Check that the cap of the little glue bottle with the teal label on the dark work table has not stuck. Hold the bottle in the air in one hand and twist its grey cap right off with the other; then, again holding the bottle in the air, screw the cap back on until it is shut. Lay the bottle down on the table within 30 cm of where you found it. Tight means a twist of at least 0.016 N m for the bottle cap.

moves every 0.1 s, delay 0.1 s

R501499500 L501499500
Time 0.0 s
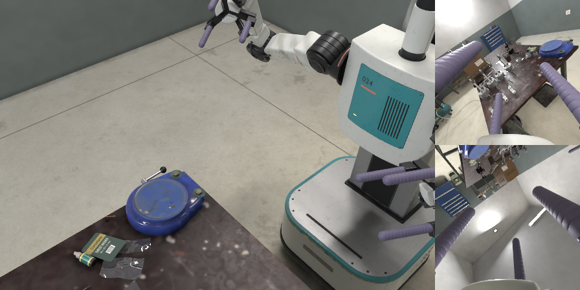C543 R501633501475507403594526478116e545706615 L568643370401507484487526596116e722673374

R498500496 L500499500501501500500
R494501489501501498497 L499498500503503500493
R488503477501501496500 L496497498505505500500
R481505466502501495500 L494496496508507499500
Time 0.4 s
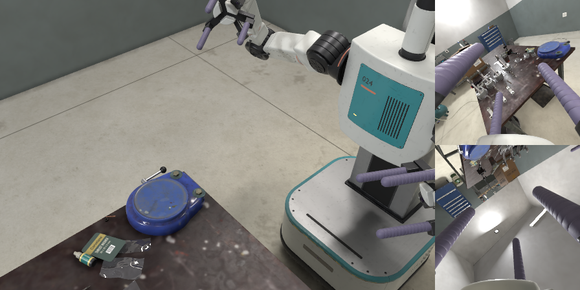C543 R499633497475508404594524477115e544704615 L567643370401508488490523597109e722673374

R477507460502502494500 L493496497509509499493
R478507459502503493500 L493496498509509499500
R478507460502503493495 L493495497510508499494
R477507460502503493500 L492495498510509498500
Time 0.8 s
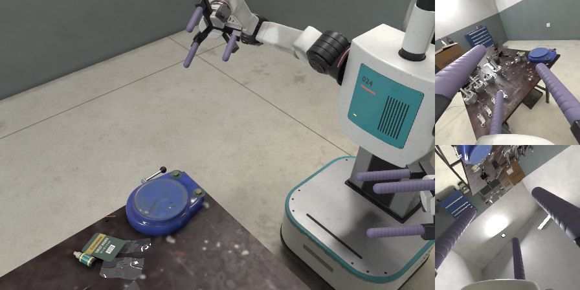C543 R488637479473514405596515476110e534688614 L563641368401511501502510599098e719669372

R476508459502503493500 L492496498510509498494
R475509457502504493500 L492496498510509498500
R475510455503504492500 L491495499511510497500
R474511453503504491495 L490495500511510497493
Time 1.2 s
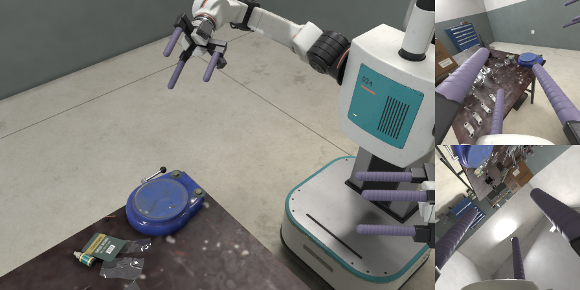C543 R477641460471521407596505472108e524669608 L559640367402513517516494599090e715663370

R473511453502505491500 L490495500511510496500
R473513453502505491497 L490495500511510495494
R472514452503505491500 L489495501511510495500
R472516452503506490496e480469448 L488495501511510495494
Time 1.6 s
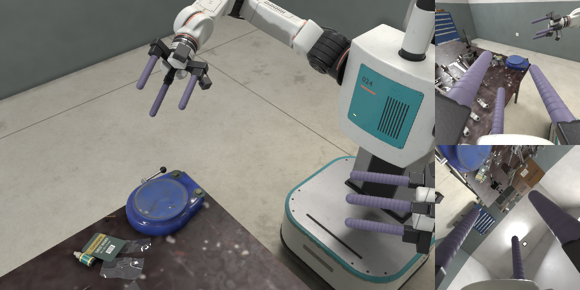C543 R465647439469530410594493466100e514648592 L554638366407515534530476592077e707656366

R472517452503507489500 L488496501511510494500
R472519453503508489496 L487495502510510494494
R472520453503508489500 L487495502510510493500e468491491
R473522454503509488496 L487496503510510493493e466493491
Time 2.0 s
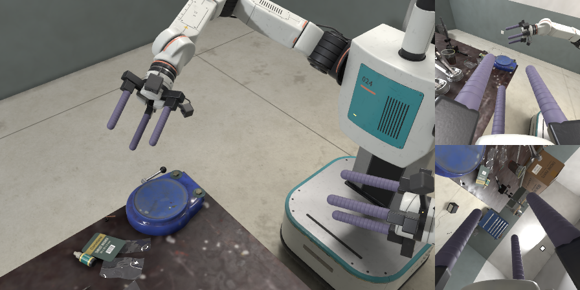C543 R452656418466540415588480456092e506636568 L548636367415517551540458581066e696649362

R473525455504510487500 L486496503510510492500e466492493
R475527457504510487495 L487495504509509492494e465494493
R476531460504511487500 L486496504509509492500e464498494
R478533463503511488495 L486497504508508493494e465500495
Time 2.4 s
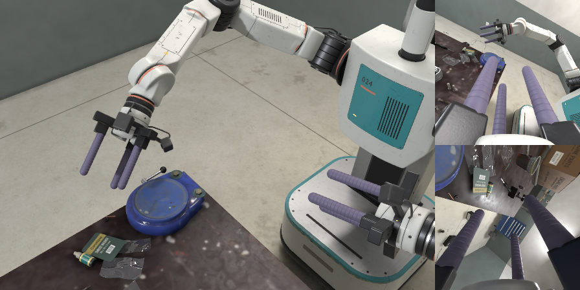C543 R440668398464552422575467443084e502634541 L542635368426518565545441567053e681646359

R481535467503511490500 L485497504506507494500e465502496
R484532473502509492500 L487496504505506495500e468503497
R490524482501506495500 L491497504503503497500
R494515491 L495497503501501498500
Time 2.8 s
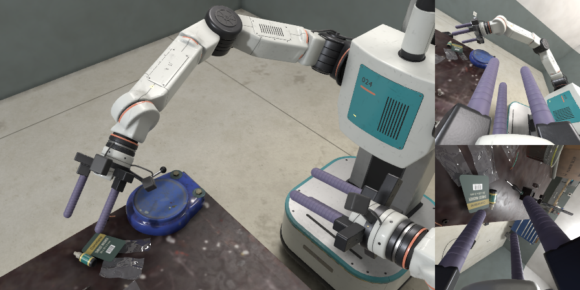C543 R433682385463560429562460433079e503640517 L536634368435518573546432558047e667647358

R498504498500501500500 L498497503
R500500501500500500497 L500499502500500500497
hold
hold
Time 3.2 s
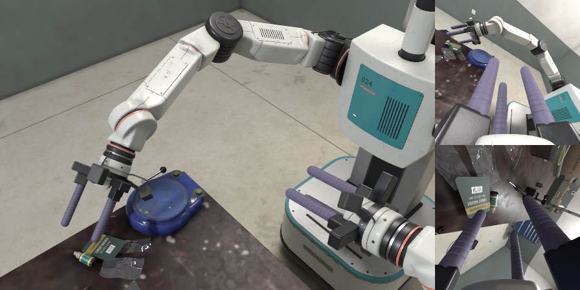C543 R431686382462561431560459431079e503642513 L535634369436518574545431556047e665646358

hold
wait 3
R500498501
R501497502 L501498502
hold
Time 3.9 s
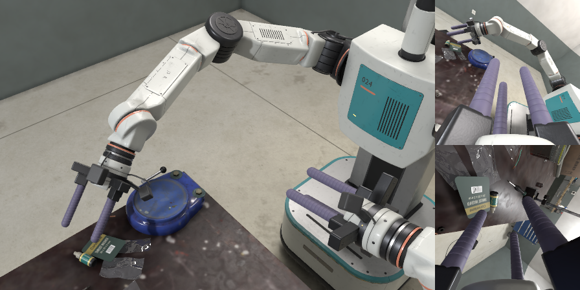C543 R431686382462561431560459431076e503642513 L535634369436518574545431556044e665646358

hold
hold
R498504498
R496509494
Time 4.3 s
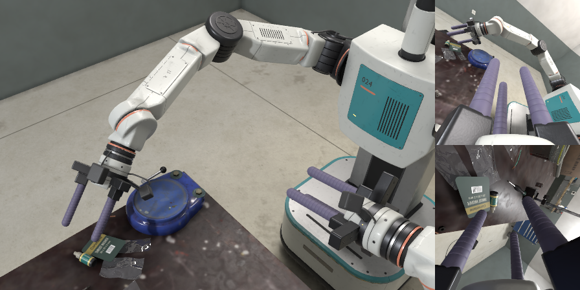C543 R431686382462561431560459431076e503642513 L535634369436518574545431556044e665646358

R493516490500501499500
R491518487
R492518487
R493513489
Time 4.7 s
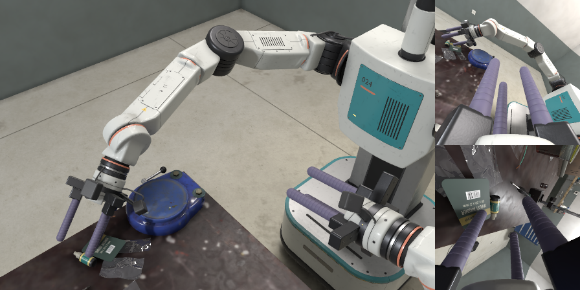C543 R428693377463562431559459431076e504648506 L535634369436518574545431556044e665646358

R495508493
R498505496499500500493
R500502499
R501502502 L500498502
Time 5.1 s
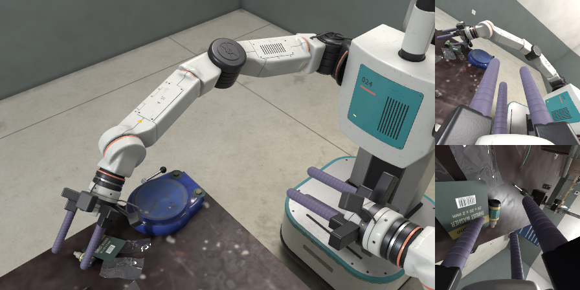C543 R426697374463562431559458431072e506654499 L535634369436518574545431556044e665646358

R501500503500500501500
R501499502
hold
R501499501500500500493
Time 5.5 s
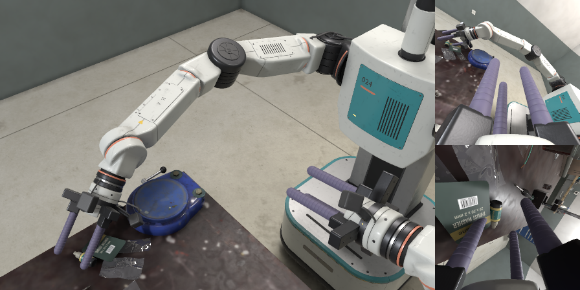C543 R426698374462562431559459431069e505654500 L535633369436518574545431556044e665646358

hold
hold
hold
R504491503 L498501501
R507481505500499500507 L495503501
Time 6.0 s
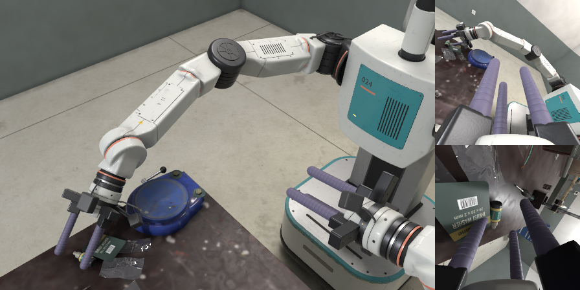C543 R426698374462562431559459431065e505654499 L535633369436518574545431556044e665646358

R514468507501497500500 L491506502e487507498
R521460508501495500500 L488508503500500500497
R530456509502493500500 L485510505
R538457510503491500500 L484509506e482511498
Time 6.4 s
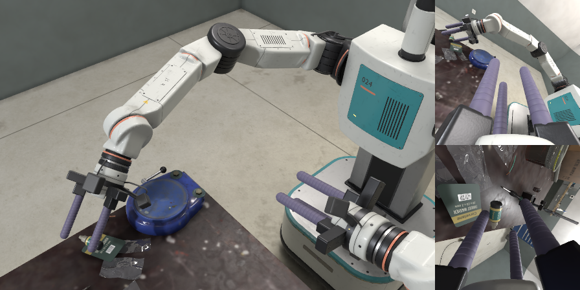C543 R433683376466562430563460434065e505646505 L530637370436518574545430556042e661648357

R545461509503491500500 L484508507
R548466508502491500500 L484509507500500500500
R551469508502492500500 L484508509e483508500
R553471508502492500500 L484508510500500501497e482512499
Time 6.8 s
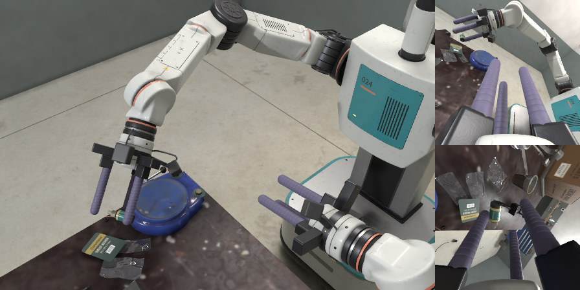C543 R453667379474564428571462441065e506634516 L523641372436518575545430556041e655651357

R554474507501493501500 L484508509e483511500
R555477507501493500500 L484508510e483505501
R555479507502493500500 L485508510
R556480507501494500500e510481509 L485507510
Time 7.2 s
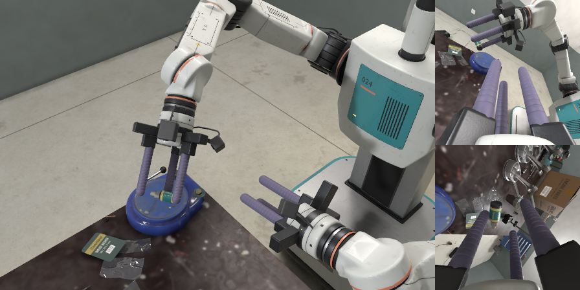C543 R473658382480565427577464447065e509624524 L517645376436518575546431556038e649655357

R554482506501495500500e511483507 L486506510
R548484506501495500500e509487505 L487505510500500500497
R536488504501496499500 L490504508e489505502
R523492503500497499500 L494503505e492506501
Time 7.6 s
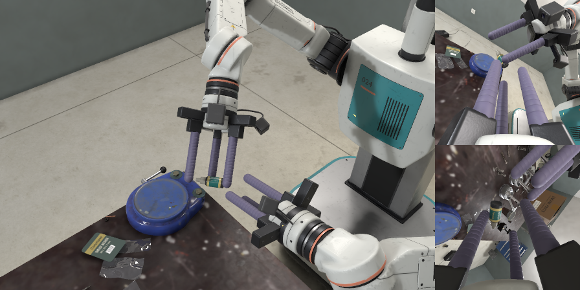C543 R496650384485566427581466453065e513616529 L510648380436518575546431555037e644656358

R512497502500498500500 L497501503
hold
L501498501
hold
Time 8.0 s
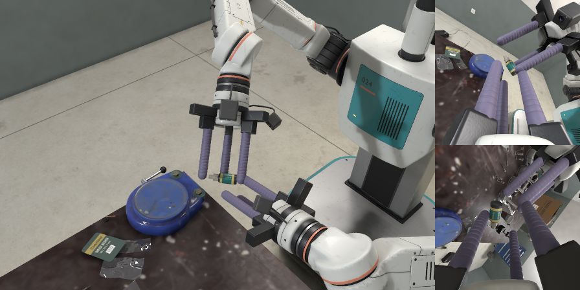C543 R503648385488567427582466455065e514614530 L508649381436518575546431555035e642657358

hold
hold
L498500504
L496500508500500500497
L493501512500500499500
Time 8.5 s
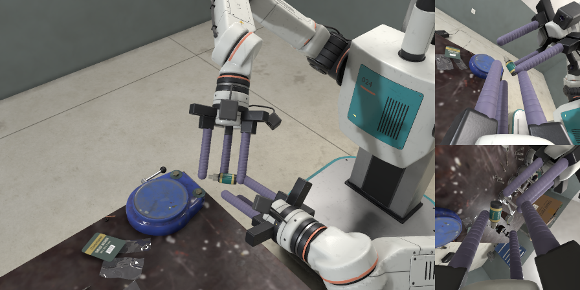C543 R502648385488567427582466455065e514614530 L508649382436518575546431556035e642657358

L490502514
L489503515
L491502513e490506502
L493501509500499500500e492508501
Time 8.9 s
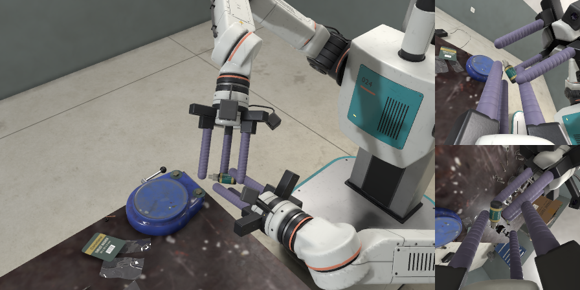C543 R502648385488567427582466455065e514614530 L503651387437518575545430555032e639657359

L496501507500499500495e495506501
Le497504501
L501500503
L502499502
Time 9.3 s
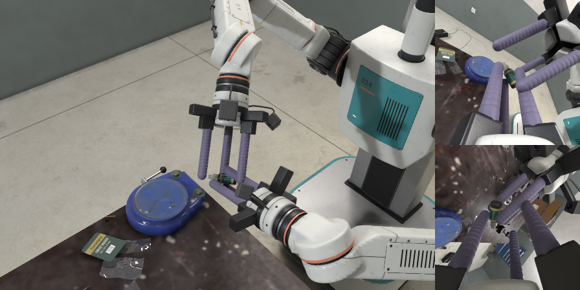C543 R502648385488567427582465455065e514615530 L502651390436518574545430556027e638659359

hold
hold
L500499501500500500494
hold
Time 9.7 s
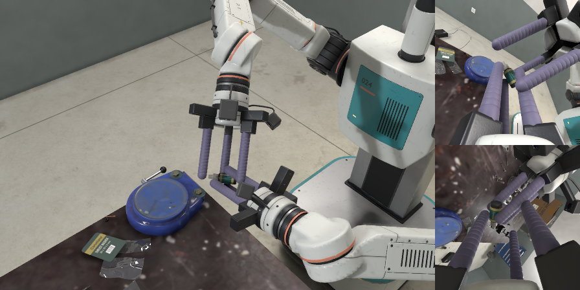C543 R502648385488567427582466455065e515615530 L502651390436518574545430556027e638659359

hold
L501499501
hold
L501499501499500500497
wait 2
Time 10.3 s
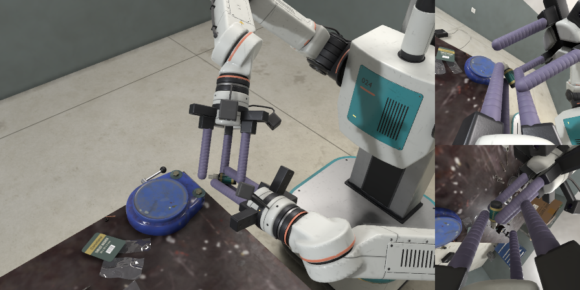C543 R502648385488567427582466455065e515615530 L502651390436518574545430556024e638659359

R500499501500500500511
hold
hold
hold
hold
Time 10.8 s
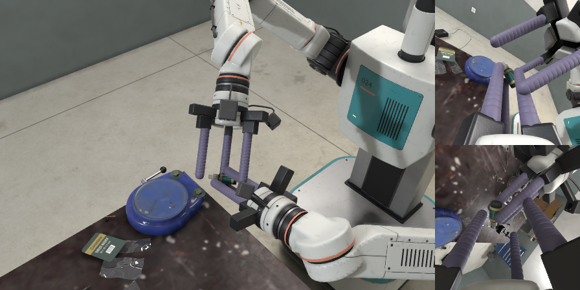C543 R502648385488567427582465455076e514615530 L502651390436519574545430556024e638659359

hold
R501497503
R502495505
R501491510499501497497 L501499501499501501500
R500488515498504492500 L501499501497501502500
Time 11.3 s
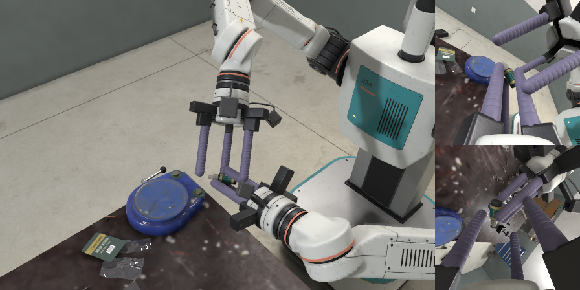C543 R503647386488567426582465455076e515614530 L502651390436519574545431556024e638659359

R498488517496507484492 L501498501493501504500
R497491516495510475500 L502497501489502506500
R496494514495512468496 L502498500486503507490
R496495510494513464500 L503499499484504508490
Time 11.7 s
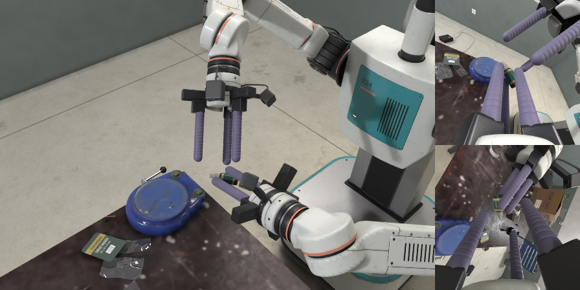C543 R502643392496565424566445450068e512617538 L502651390436522574550439562024e638658359

R497496508496513462495 L503498499483505508490
R498497507498512462500 L503497499483505508500
R499497506499511462496 L504498499484505508500
R499499505501510461500e489519502 L504498499484505508500
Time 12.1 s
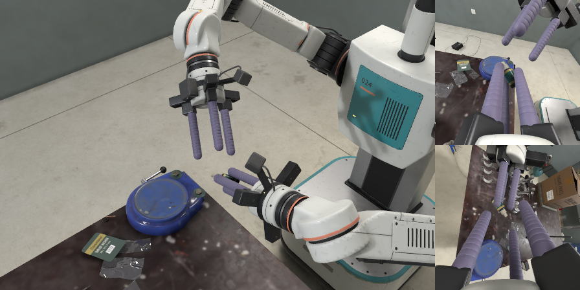C543 R500641396517555418508417445057e506626542 L503650389438534571562466571023e637654360

R499499504503509461495e491516499 L503497499484506507500
R500500503504508461500 L504498499484507507500
R500501503506507461496 L504498499484507508500
R501501501508505461500 L504497499484507507500
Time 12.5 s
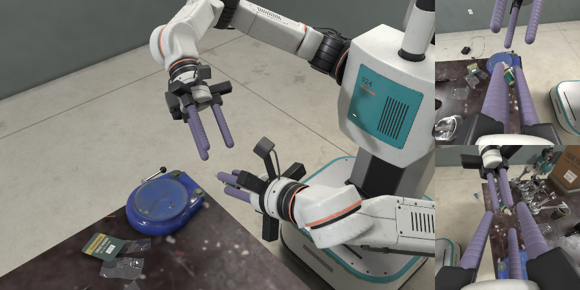C543 R499642397535543417452432444048e502634544 L505650388440543567572491569023e636650361

R501502500510504461495e492522488 L504497499484508507500
R501503499511503461500e490531486 L503497499484508507500
R501504499513502462496e490534482 L503498499485508506500
R502504498514500462500e492533480 L504498499485509506500
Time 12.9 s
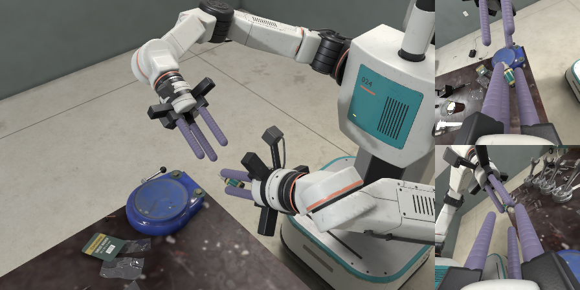C543 R499643397552529420421482441039e499643540 L506649387442553563579516559023e635646363

R503505496515499464495e495529479 L504498499485509506500
R503507495515498467500e496530476 L504497499486509505500
R502506495513498473497e498526479 L503497499489507504500
R501506495509498481500e500518483 L502498499492505503500
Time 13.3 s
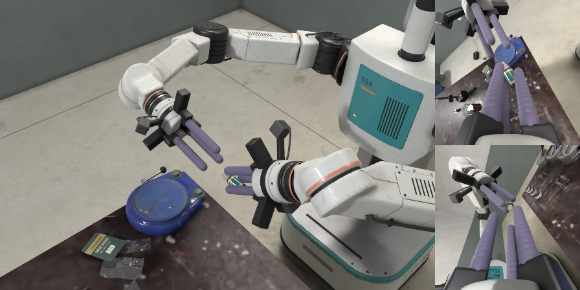C543 R500646395566515426427537443031e496656532 L507648386446561558584534543023e634642364

R502503497505499489500e500512489 L502499500495503502500
hold
hold
hold
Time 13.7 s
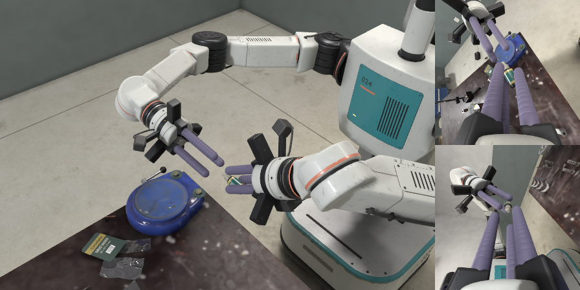C543 R500647394569510428434551445030e496662528 L507648386446563556584538537023e634640365

L501499501
hold
hold
R501499500
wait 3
R504500498500500500496
R507500495500499500491
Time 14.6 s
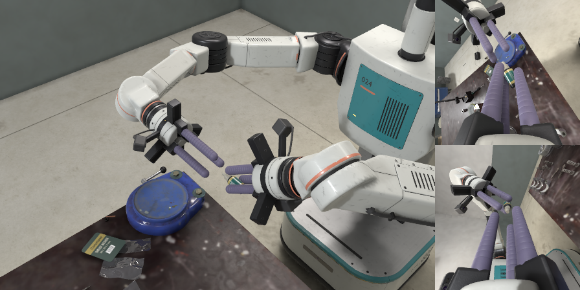C543 R500647394568510428434550445030e496661528 L507648386446563556584538538023e634640365

R510501492
R512501490499500499500
R513501489e501508489
R511500491e501509489
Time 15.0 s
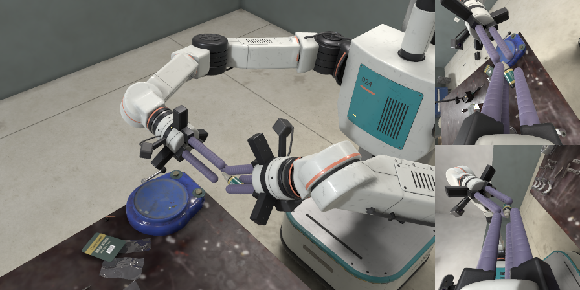C543 R504648390569509428435551444021e496662525 L507648386446563556584538538023e634640365

R509499493e501506490
R506500496e501505493
R503499498
R501499500
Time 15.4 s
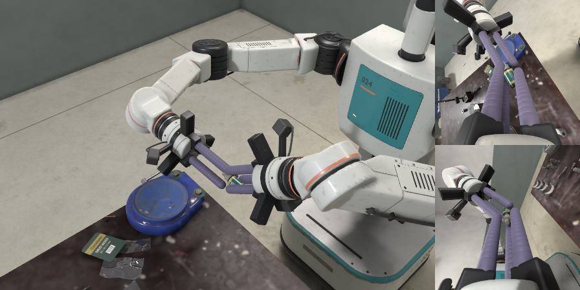C543 R507649387569509428435551444021e496665523 L507648386446563556584538538023e634640365

hold
R501499501500500500486
hold
hold
hold
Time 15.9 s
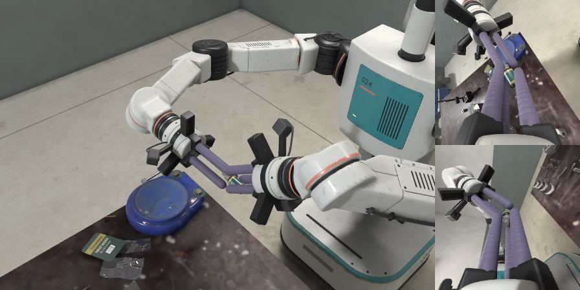C543 R507649386569509428435551444013e496665522 L507648386446563556584538538023e634640365

hold
hold
L501499501500500501519
hold
hold
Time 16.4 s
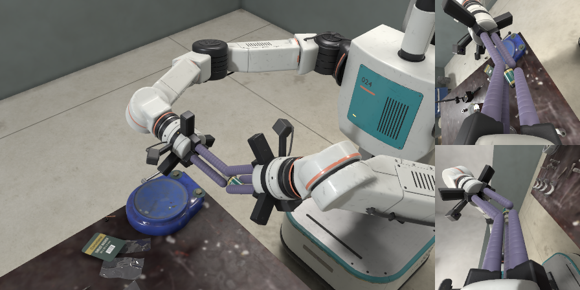C543 R507649386569509428435551444012e496665522 L507648386446563556584538538024e634640365

hold
R501499501501500499500 L501499500502501502500
R501499501503500497500 L501499501505501505500
R501499501505501496500 L501500501508501511500
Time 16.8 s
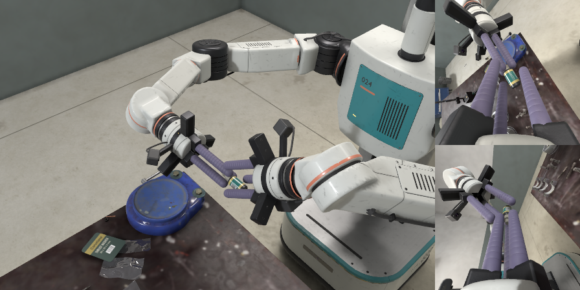C543 R507649387569509428435552444012e496665522 L507648386446561557584539538042e634641365

R501499500505501495500 L500500501513502517500
R501498500504501495500 L501500500515502522500
R501499500504500496500 L501500499513502524500e515545488
R501499502504500496500 L501499500512502525500
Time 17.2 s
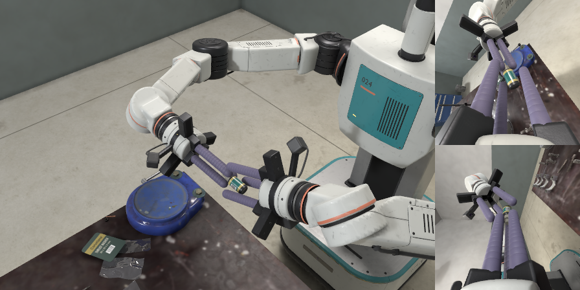C543 R507649386569509428438560449012e496664523 L507649386436537567574551543042e641656359

R501499502504501495500 L501498501510502525500
R500500501505501495500 L501500500508502524500
R500499501505500495500 L501499499506501520500
R501498501504500496500 L501499500504500514460
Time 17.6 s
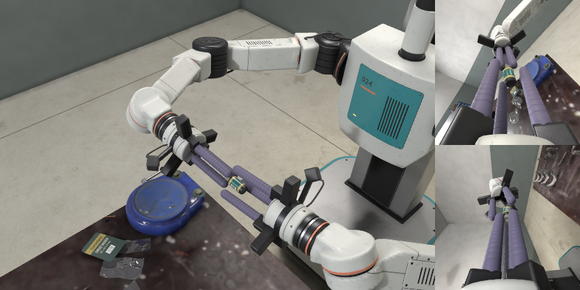C543 R507649387569509428443568454012e496663523 L508649386431502572554568550042e645675357

R501498501503501498500 L501499501502500507460
R501498501501501499500 L501499502500500502460
L501498502500500500474
L500499501500500500500
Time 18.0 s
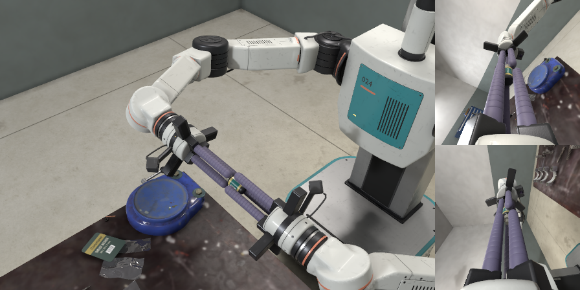C543 R507649386569510428445572457012e496662523 L508649386431490572545572553018e645682357

hold
hold
L501499501
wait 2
R501499501487498513500e500511493 L500499501513502487500
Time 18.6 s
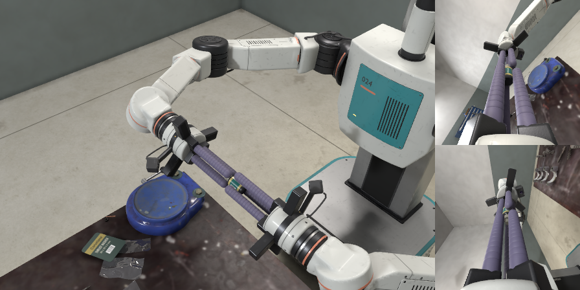C543 R507649386569509428445572457012e496663523 L508649386431491572545572553018e645682357

R501499501474496527500 L500499501526504474500
R501500501470495531500 L501499501529504469500
R502499501470495530500 L501499501529504469500
R501499501471496530500 L500499501529504470500
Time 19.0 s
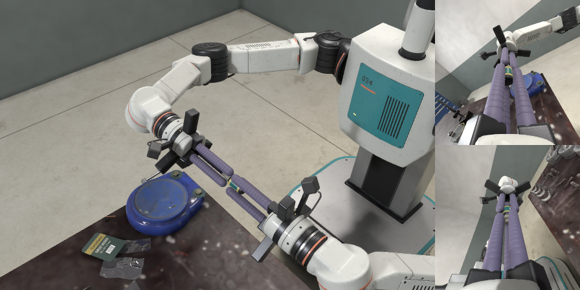C543 R507649386569510428429527435012e496667522 L508649386431490572567528568018e646679357

R501499501471496530500 L500499501529504470500e501488499
R501499501471496529500 L500499501528504470500
R502499501470496529500 L500499501528504470500
R502498501470496530500 L501498501529504470500
